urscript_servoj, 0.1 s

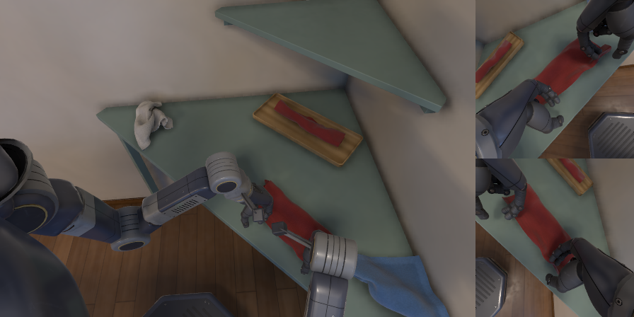R joints 55 29 -70 110 28 -97 15, 412 -168 46, -30 0 -95, 93 21 -30, 26, tips 15 26 124, 24 67 125, 6 67 126, -10 40 66, -22 39 60. L joints -10 22 -24 101 7 -100 21, 410 2 47, -31 0 -95, -91 28 29, 26, tips 15 -26 124, 23 -67 125, 6 -68 125, -10 -40 66, -22 -39 59. Torso joints 552. Base. Camera 163 -210 776, 41 42 -81, 67 -74 -5
servoj([0.9560, 0.4977, -1.2160, 1.9157, 0.4923, -1.6917, 0.2672]) # right
rq_move(187) # right
set_thumb([0.015, 0.026, 0.124]) # right
set_index([0.024, 0.067, 0.125]) # right
set_middle([0.006, 0.067, 0.126]) # right
set_ring([-0.010, 0.040, 0.066]) # right
set_little([-0.022, 0.039, 0.060]) # right
servoj([-0.1687, 0.3821, -0.4124, 1.7557, 0.1293, -1.7423, 0.3699]) # left
rq_move(186) # left
set_thumb([0.015, -0.026, 0.124]) # left
set_index([0.023, -0.067, 0.125]) # left
set_middle([0.006, -0.068, 0.125]) # left
set_ring([-0.010, -0.040, 0.066]) # left
set_little([-0.022, -0.039, 0.059]) # left
set_torso([0.552])
set_base([0.000, 0.000, 0.0000])

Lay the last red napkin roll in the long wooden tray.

servoj([0.9407, 0.5143, -1.1984, 1.9207, 0.5074, -1.7080, 0.2769]) # right
rq_move(184) # right
set_middle([0.006, 0.068, 0.125]) # right
set_little([-0.021, 0.039, 0.059]) # right
servoj([-0.1722, 0.3963, -0.4099, 1.7597, 0.1353, -1.7612, 0.3743]) # left
set_little([-0.021, -0.039, 0.059]) # left
set_base([0.000, 0.000, -0.0002])
